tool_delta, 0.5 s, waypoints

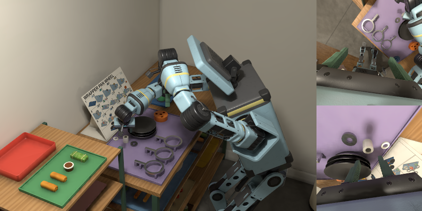R -180 1284 1751, -2 88 47, -100 1 -6, 48. L 41 927 1526, 0 100 0, -7 0 100, 110. Base. Camera 2193, 0 54 84, 100 0 0

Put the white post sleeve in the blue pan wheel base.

R526502547499500500500 L500501500 B500500500
